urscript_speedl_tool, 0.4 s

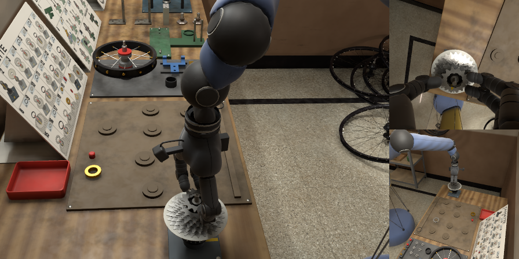R 31 597 538, 0 100 0, -30 0 96, 46, tips 0 -35 160, 15 34 160, -15 33 161. Base. Camera 728, 3 62 79, 100 -4 0

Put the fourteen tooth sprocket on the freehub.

speedl(in_tool([0.001, 0.000, 0.015, 0.00, 0.00, -0.02]), a=5)
rq_move(203)
set_thumb([0.000, 0.003, -0.005])
set_index([0.000, 0.000, 0.000])
set_middle([0.000, -0.002, -0.004])
set_base([0.000, 0.000, 0.000])
